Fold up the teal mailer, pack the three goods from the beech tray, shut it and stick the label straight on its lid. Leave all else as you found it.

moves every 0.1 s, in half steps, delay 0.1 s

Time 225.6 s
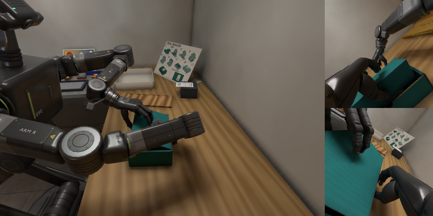C531 R514628394486598517500483599020t515529624i523564625m506565625r490540566l479539559e453584332 L480612395541591492410541517065t516496625i523416625m506416626r490460566l478461560e452564479

L500510500t498488500
Ri502500500 L500500500t498487500
Lt498487499
Lt498487499
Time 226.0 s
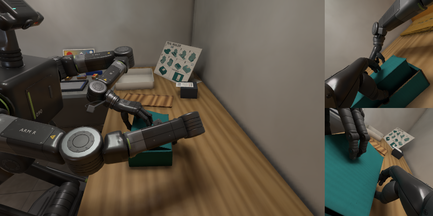C531 R514628394487598517500483599020t515529624i524564625m506565625r490540566l479539559e453584332 L480614395539592493410540517063t516494625i523416625m506416626r490460566l478461560e453564479

L498498502500500506500t498487499
L488496502504500520500t498487499
Ri501501501 L484494502506498532500e498480504
L486494500507500538500
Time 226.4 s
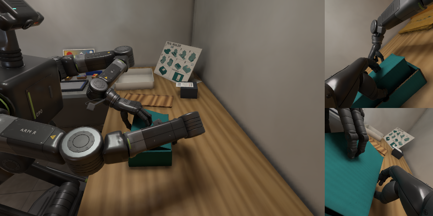C531 R513628394486598517500483599020t515529624i524564625m506565625r490540566l479539559e453584331 L477613395528596495406528517059t515488624i524414625m506413626r490460566l478461560e452562479

L492498500507500540500t499493500
L496498500507500540500m500505499
L498502500507500540500t499495500i500504500m500507499
L498506498507502540500t499496500
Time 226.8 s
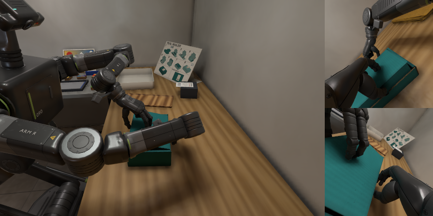C531 R513628394486598517500483599020t515529624i524564626m506565625r490540566l479539559e453585331 L476613395502600500402502517058t514486624i524413625m506413625r490460566l478461560e452560479

L498514498507502538500t499498500i500505500m500507500
Ri500500499 L498524498506500530500t500499500e504508490
Ri499500499 L498522500504500518500t501505500i500504500m500499500e504512490
L496512500502500508500t501506500m500497500e502506496
